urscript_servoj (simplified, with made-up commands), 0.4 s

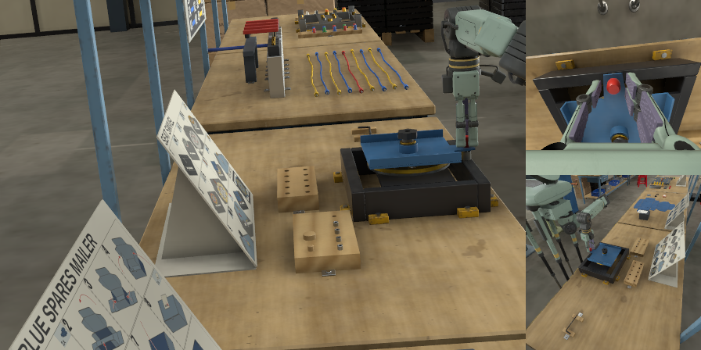R joints -58 109 65 141 58 90 99, 474 -91 119, -1 0 -100, 11 99 0, 40. Torso joints 618. Base. Camera 856 1699 614, 4 -96 -29, -100 -1 -9
servoj([-1.0122, 1.9092, 1.1310, 2.4693, 1.0170, 1.5636, 1.7231])
rq_move(170)
set_torso([0.618])
set_base([0.000, 0.000, 0.0000])

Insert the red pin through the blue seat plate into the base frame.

servoj([-1.0082, 1.9645, 0.9938, 2.3234, 0.8872, 1.6793, 1.7821])
rq_move(85)
